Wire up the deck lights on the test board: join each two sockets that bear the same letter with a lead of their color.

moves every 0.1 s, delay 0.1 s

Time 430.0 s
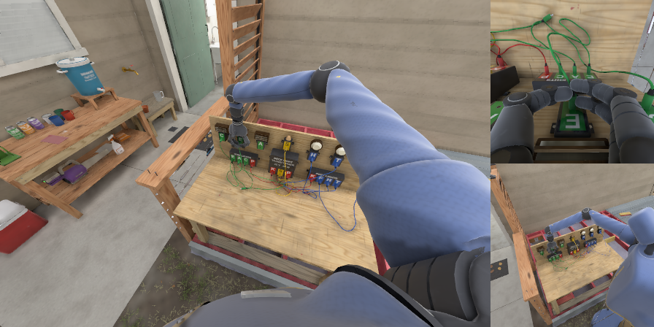C546 R486673459503600506408500538000t500489658i515506660m485515659e562547389

R499498499m500485492
hold
hold
hold
hold
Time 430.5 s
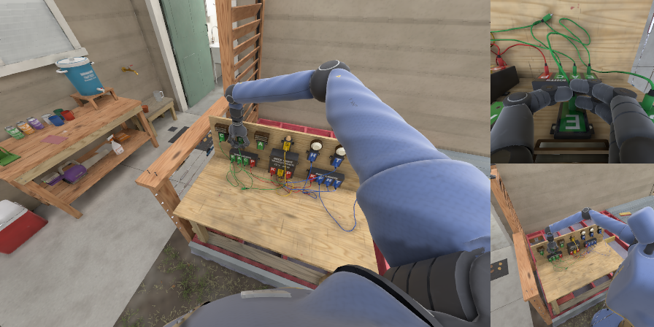C546 R486673458503600506408500538000t500489658i515505660m485515659e563547389

hold
R499498498
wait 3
Rt500517488i500486491
R500497499t500509493i500495495m500492496
Rt500495500i500509499m500501499
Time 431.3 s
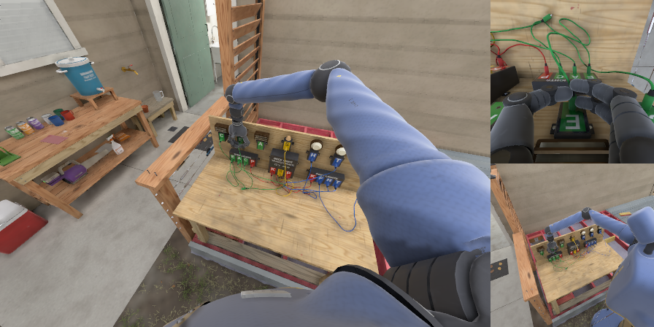C546 R486673458503600506408500538000t500489658i515505660m485515659e563546388

R500497498t500487502i500516500m500507501
R499497498t500486502i500517500m500507500
Rt500488501m500507501
Rt500496499i500505500m500503500
Rt500500499
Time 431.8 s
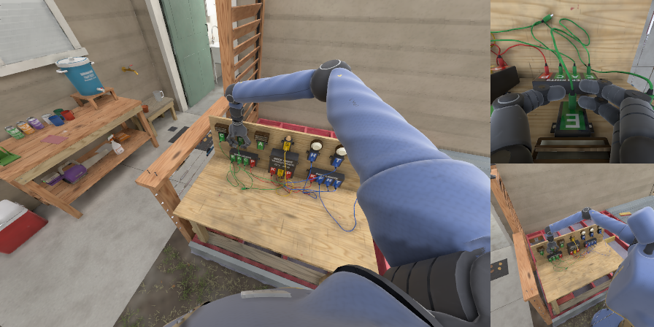C546 R486673458502600506408500538026t500475659i515523660m485523660e563546388

Ri500499500
hold
R499497497
R498495494500499500500
R497492489500498500500
R495490480500493500500
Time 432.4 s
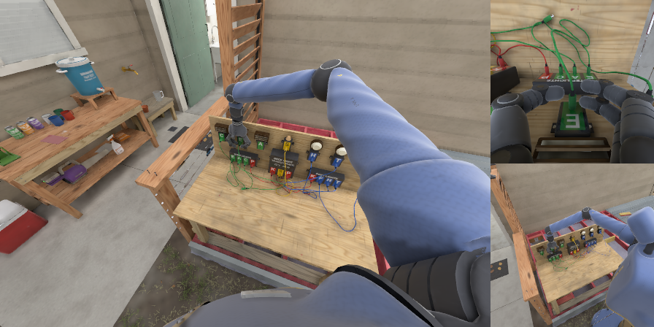C546 R486672457502600506407500537025t500476659i515523660m485523660e564545388

R492489470500487500500
R490491460499477500500
R490494453499469500500e511488498
R492499449499466500500e513487497
R495502448499465500500e513490497
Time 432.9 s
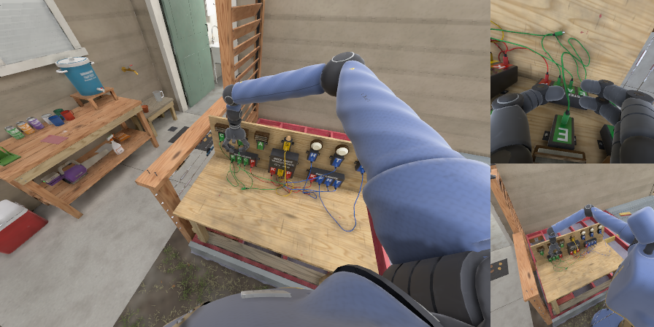C546 R481668435500600506400500493025t500476659i515523660m485523660e572538387

R501508449498465500500e514495497
R506512452498465499500
R513521459498465499500
R519529468499464500500
R523538480499465500500e511514499
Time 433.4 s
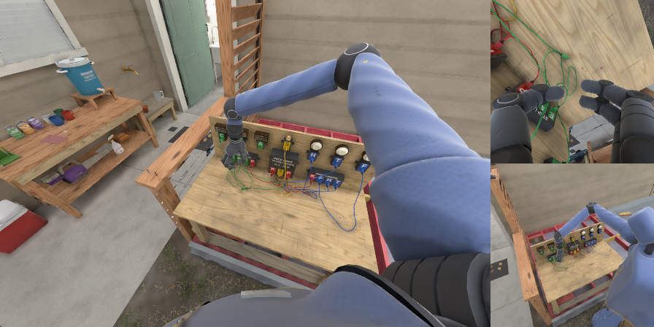C546 R486677413498600503426500433025t500476659i515523660m485523660e580537386

R522542489499465499500e505514500
R518545498499465499500e497519502
R514546503500465499500e500530502
R511545506501465499500
R511547506501467499500
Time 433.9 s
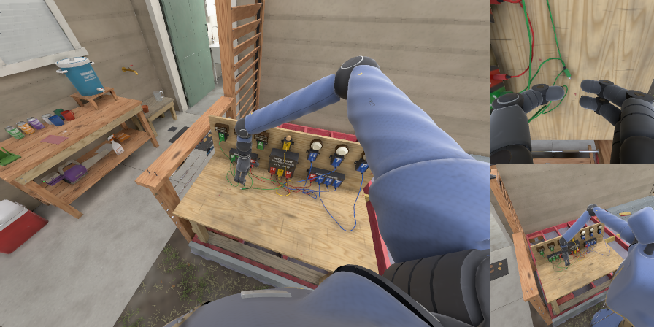C546 R495700411499600500475500403025t500476659i515523660m485523660e579549386

R506540508501473500500
R504532507501481500500e513552495
R502522504501489500500e516550494
R505515502501495500500
R499505502501498500500
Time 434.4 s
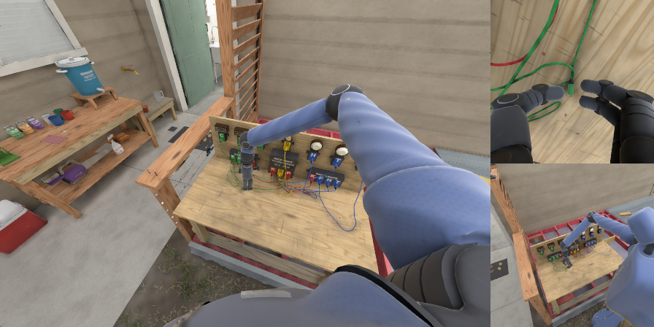C546 R498719415499600500513500401025t500476659i515523660m485523660e580565385

hold
hold
hold
R500501498
R500504498502500500500
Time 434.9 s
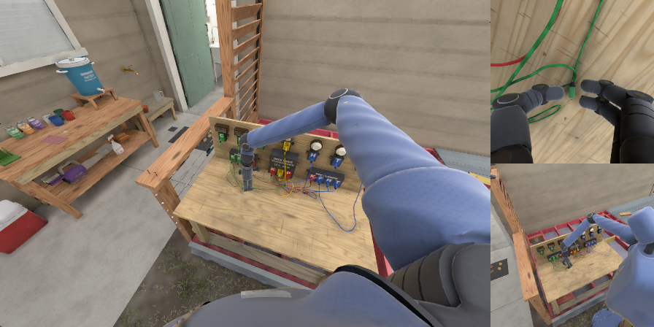C546 R498720415500600500514500401025t500476659i515523660m485523660e580566385

R499509498503500500500
R498513498504501501500
R498516498504501501500
R499515498503500500500
R499511499
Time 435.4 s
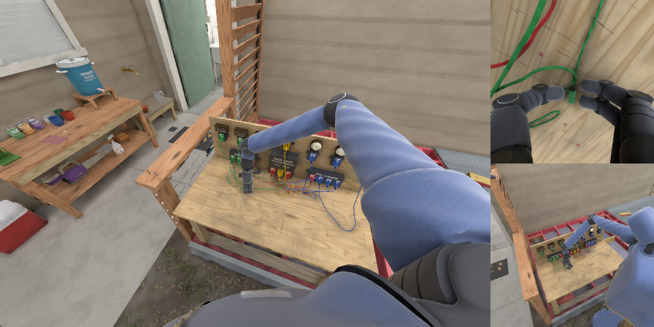C546 R498727415499600505513506401025t500476659i515523660m485523660e579571385

R499506499
R500502498
R500500498
hold
hold
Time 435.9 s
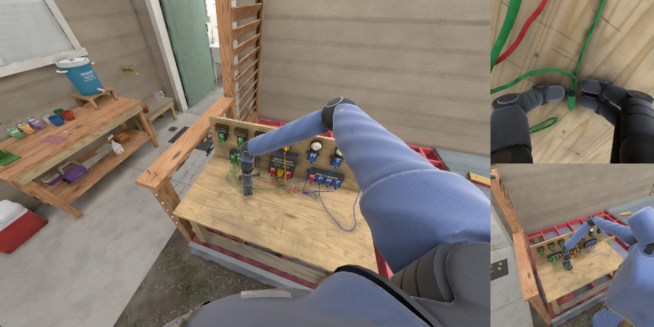C546 R498730415499600506513506401025t500476659i515523660m485523660e579573385

hold
R499500499
R498502499
R498503499
R500498499i500500501m500500501
Ri500501502
